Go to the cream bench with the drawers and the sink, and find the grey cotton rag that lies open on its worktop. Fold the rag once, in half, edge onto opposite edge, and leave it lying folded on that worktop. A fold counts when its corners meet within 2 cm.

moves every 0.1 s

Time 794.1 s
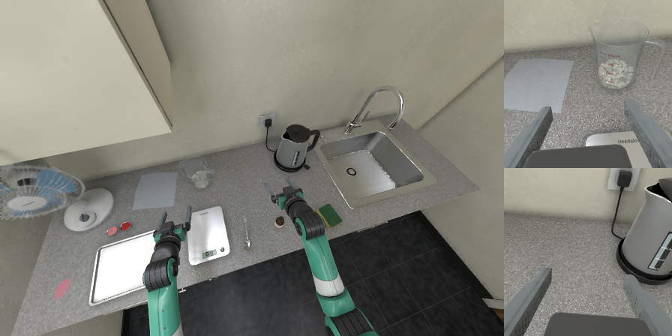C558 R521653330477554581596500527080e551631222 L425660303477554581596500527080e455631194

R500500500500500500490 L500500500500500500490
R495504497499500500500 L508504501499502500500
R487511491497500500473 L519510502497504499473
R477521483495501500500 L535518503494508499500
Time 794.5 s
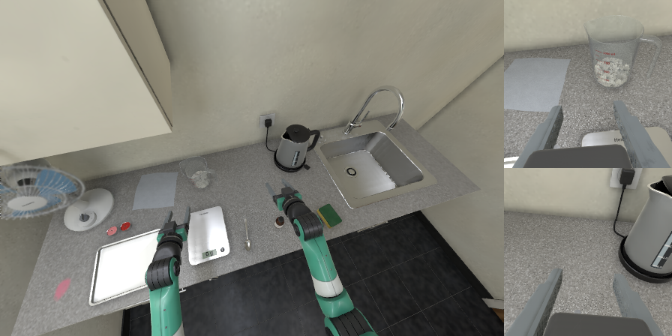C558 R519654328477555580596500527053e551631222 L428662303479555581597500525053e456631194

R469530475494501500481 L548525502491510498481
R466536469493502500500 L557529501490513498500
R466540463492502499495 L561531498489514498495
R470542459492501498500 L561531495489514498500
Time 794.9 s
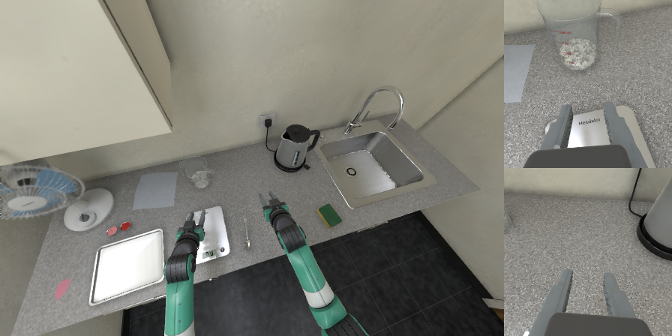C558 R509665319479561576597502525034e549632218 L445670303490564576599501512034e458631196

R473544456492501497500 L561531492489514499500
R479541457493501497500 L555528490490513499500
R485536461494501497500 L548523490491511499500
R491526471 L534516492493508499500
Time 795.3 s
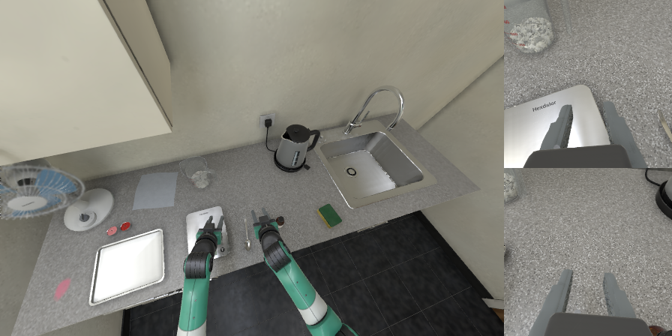C558 R502678306482567572597500523034e548633213 L461679301500571570600500499034e461630197

L520509495
hold
R499502498
hold
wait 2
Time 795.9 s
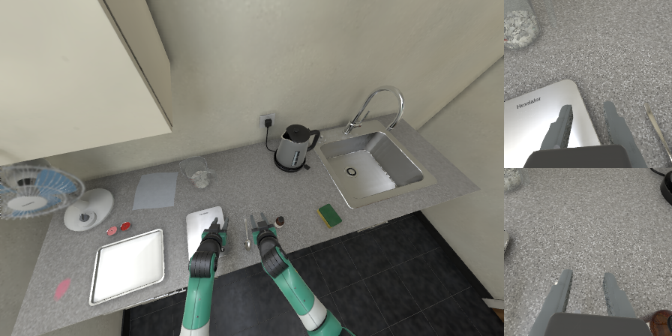C558 R502680303483568571597500523034e549633211 L465680300503573568600500496034e462630197

B501502500
B504508500
B508517500
B513527500
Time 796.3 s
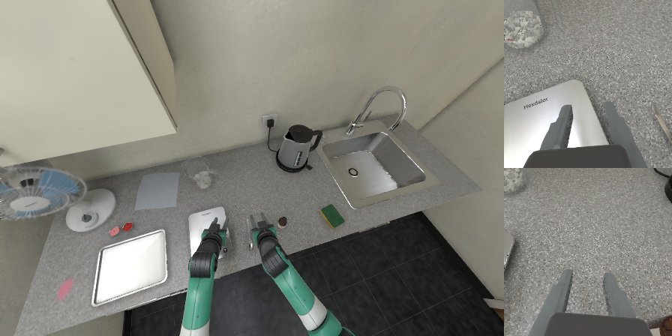C558 R502680303483568571597500523034e550633211 L465680300502573568600500496034e464630197

B517536501
B520543501
B523550501
B526556500
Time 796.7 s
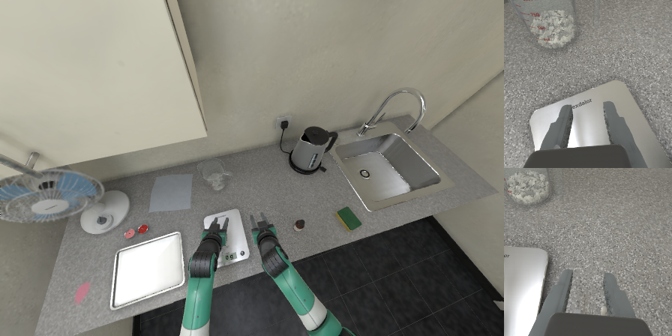C558 R502680303483568571597500523034e552633210 L465680300502573568600500496034e465630197

B529561500
B530564501
B531566501
B532567501
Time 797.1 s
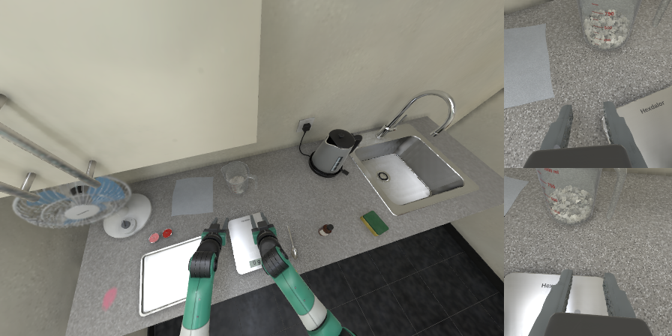C558 R502680303483568571597500523034e552633210 L465680300502573568600500496034e466630196

B532567501
B531566501
B530564501
B528560500
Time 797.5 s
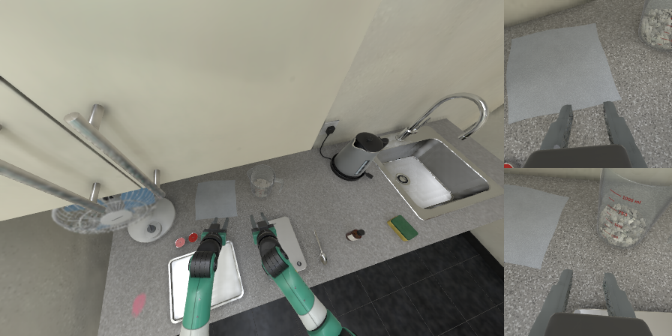C558 R502680303483568571597500523034e552633210 L465680300502573568600500496034e466630196

B526554500
B522548500
B519541501
B515533501
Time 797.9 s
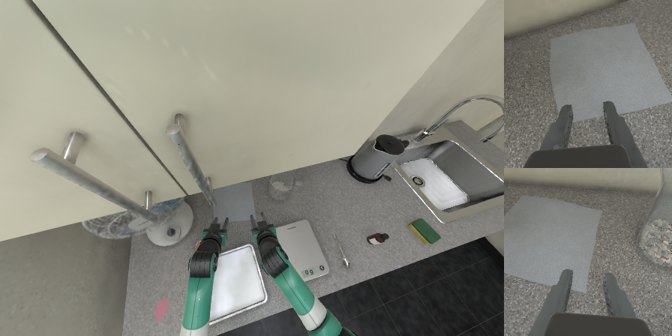C558 R501680303483568571597500523034e551633210 L465680300502573568600500496034e464630197

B512524501
B508515500
B503507500
hold
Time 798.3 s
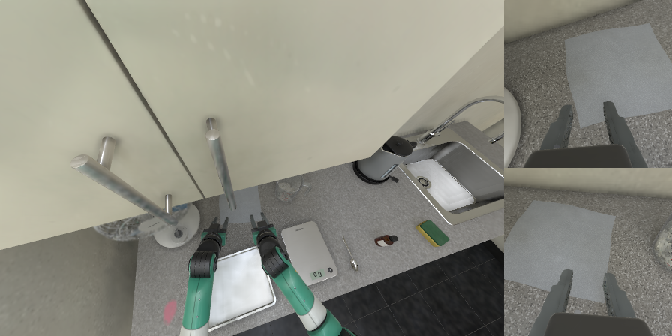C558 R502680303483568571597500523034e549633211 L465680300503573568600500496034e462630197

hold
hold
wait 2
R500502500 L500502500
R500509500e500509500 L500509500e500509500
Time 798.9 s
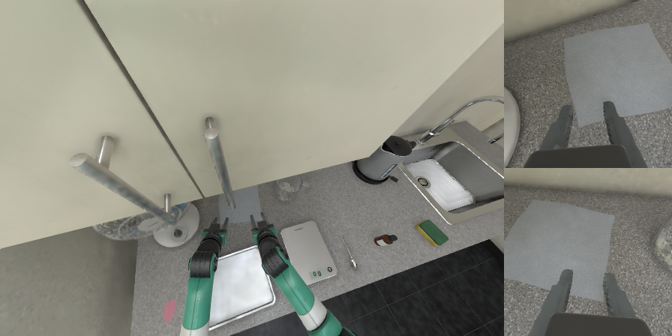C558 R502680303483568571597500523034e549633211 L465680300503573568600500496034e462630197

R500518500e500518500 L500518500e500518500
R500526500e500526500 L500526500e500526500
R500527500e500529500 L500527500e500529500
R500522500e500524500 L500522500e500524500
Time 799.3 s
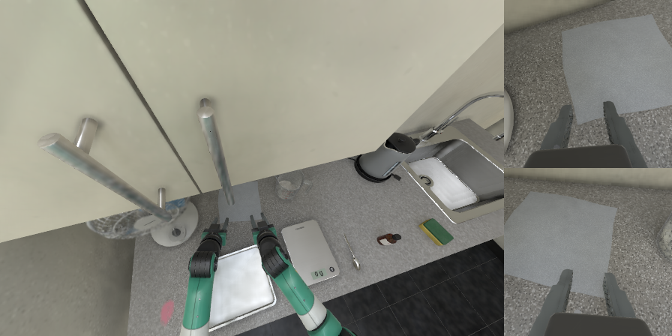C558 R502681303483568571597500523034e549633211 L465681300503573568600500496034e462630197

hold
L500506500
R500502500
hold
